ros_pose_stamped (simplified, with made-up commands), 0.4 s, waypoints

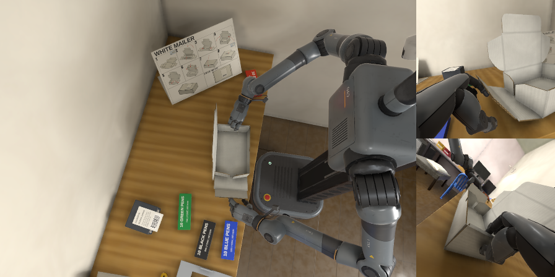R 439 -105 51, 19 30 -93, 25 91 35, 0, tips 15 37 123, 24 54 124, 6 47 64, -14 43 57. L 387 243 45, 26 -55 -79, -95 -3 -30, 30, tips 17 -15 123, 26 -79 125, 6 -44 75, -13 -40 67. Base. Camera 486 406 1309, 6 -33 -94, -99 -15 -1
right_pose: {position: {x: 0.4390, y: -0.1050, z: 0.0507}, orientation: {x: 0.140, y: 0.973, z: 0.167, w: 0.073}}
right_gripper: {position: 0.0000}
right_thumb: {thumb_x: 0.0147, thumb_y: 0.0370, thumb_z: 0.1226}
right_index: {index_x: 0.0242, index_y: 0.0542, index_z: 0.1236}
right_middle: {middle_x: 0.0056, middle_y: 0.0466, middle_z: 0.0644}
right_ring: {ring_x: -0.0136, ring_y: 0.0433, ring_z: 0.0566}
left_pose: {position: {x: 0.3869, y: 0.2431, z: 0.0446}, orientation: {x: 0.649, y: -0.689, z: 0.308, w: 0.098}}
left_gripper: {position: 0.0301}
left_thumb: {thumb_x: 0.0172, thumb_y: -0.0147, thumb_z: 0.1235}
left_index: {index_x: 0.0264, index_y: -0.0785, index_z: 0.1246}
left_middle: {middle_x: 0.0056, middle_y: -0.0440, middle_z: 0.0750}
left_ring: {ring_x: -0.0131, ring_y: -0.0401, ring_z: 0.0666}
base: {forward: 0.0000, left: 0.0000, turn_left: 0.000}

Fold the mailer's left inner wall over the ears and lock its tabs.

right_pose: {position: {x: 0.4390, y: -0.1049, z: 0.0394}, orientation: {x: 0.138, y: 0.974, z: 0.165, w: 0.067}}
right_thumb: {thumb_x: 0.0219, thumb_y: 0.0720, thumb_z: 0.1040}
right_index: {index_x: 0.0212, index_y: 0.0223, index_z: 0.1034}
right_middle: {middle_x: 0.0056, middle_y: 0.0446, middle_z: 0.0643}
right_ring: {ring_x: -0.0135, ring_y: 0.0434, ring_z: 0.0566}
left_pose: {position: {x: 0.3903, y: 0.1942, z: 0.0664}, orientation: {x: 0.607, y: -0.655, z: 0.449, w: -0.034}}
left_gripper: {position: 0.0298}
left_thumb: {thumb_x: 0.0172, thumb_y: -0.0150, thumb_z: 0.1233}
left_index: {index_x: 0.0264, index_y: -0.0776, index_z: 0.1256}
left_middle: {middle_x: 0.0056, middle_y: -0.0440, middle_z: 0.0746}
left_ring: {ring_x: -0.0132, ring_y: -0.0399, ring_z: 0.0659}
base: {forward: 0.0001, left: 0.0000, turn_left: 0.000}
